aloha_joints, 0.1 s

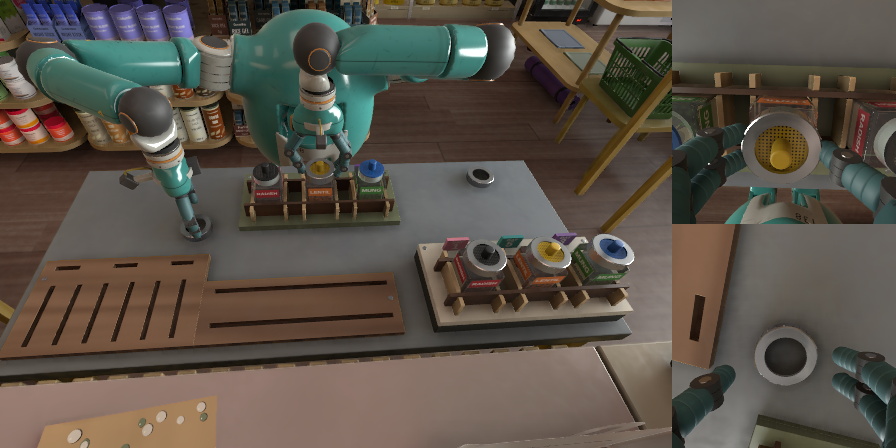R joints 115 84 -76 112 108 -93 -144, 455 -259 51, 0 1 -100, -95 -32 0, 78, tips 0 -48 145, 12 47 147, -12 47 147. L joints 134 46 -76 102 -63 94 -6, 401 1 117, 0 1 -100, -4 -100 -1, 53, tips 0 34 145, 12 -36 147, -12 -35 146. Torso joints 418. Base. Camera 941 -35 595, -63 9 -77, 10 99 4
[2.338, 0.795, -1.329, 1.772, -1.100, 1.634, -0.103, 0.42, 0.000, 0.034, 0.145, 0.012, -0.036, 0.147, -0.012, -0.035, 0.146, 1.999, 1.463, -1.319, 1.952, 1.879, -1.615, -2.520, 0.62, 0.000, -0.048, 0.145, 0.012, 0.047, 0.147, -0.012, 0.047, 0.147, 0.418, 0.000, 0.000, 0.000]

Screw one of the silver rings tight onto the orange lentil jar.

[2.290, 0.795, -1.269, 1.786, -1.132, 1.663, -0.543, 0.30, 0.000, 0.001, 0.133, 0.012, -0.008, 0.140, -0.012, -0.008, 0.139, 1.998, 1.462, -1.320, 1.951, 1.879, -1.614, -2.520, 0.62, 0.000, -0.048, 0.145, 0.012, 0.046, 0.147, -0.012, 0.047, 0.147, 0.418, 0.000, 0.000, 0.000]
